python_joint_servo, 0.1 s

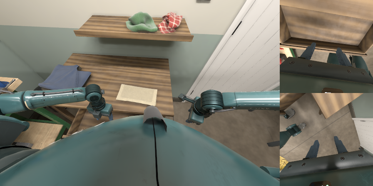R joints 87 55 -123 127 -126 65 11, 346 -230 880, 17 -6 -98, 93 -31 18, 50. L joints 49 56 -85 116 64 -79 57, 304 227 829, -15 0 -99, -9 -100 1, 70. Torso joints 472. Base. Head 6 54. Camera 102 7 1390, 58 6 -81, 10 -100 0
right.servo_j([1.516, 0.963, -2.148, 2.217, -2.196, 1.137, 0.199])
right.gripper.move(0.050)
left.servo_j([0.857, 0.983, -1.483, 2.028, 1.121, -1.372, 0.991])
left.gripper.move(0.070)
torso.move(0.472)
base.move(0.000, 0.000, 0.000)
head.move(0.100, 0.948)

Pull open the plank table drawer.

left.servo_j([0.801, 1.010, -1.500, 2.020, 1.045, -1.291, 1.007])
